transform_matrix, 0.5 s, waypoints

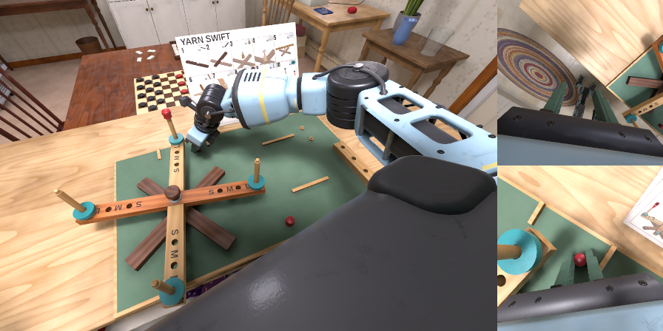R 665 -128 829, 35 26 -90, 60 -80 0, 22. L 339 336 1023, 0 -1 -100, 34 -94 1, 49. Base. Head -30 51. Camera 176 -38 1313, 54 -32 -78, -51 -86 0
right matrix: 0.723 0.597 0.349 0.665 0.536 -0.803 0.262 -0.128 0.437 -0.002 -0.900 0.829; gripper: 0.022
left matrix: 0.939 0.345 0.002 0.339 0.345 -0.939 -0.008 0.336 -0.001 0.009 -1.000 1.023; gripper: 0.049
base: 0.000 0.000 0.000
head: -0.530 0.896

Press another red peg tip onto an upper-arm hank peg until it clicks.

right matrix: 0.706 0.622 0.340 0.665 0.562 -0.783 0.267 -0.127 0.432 0.003 -0.902 0.906; gripper: 0.013
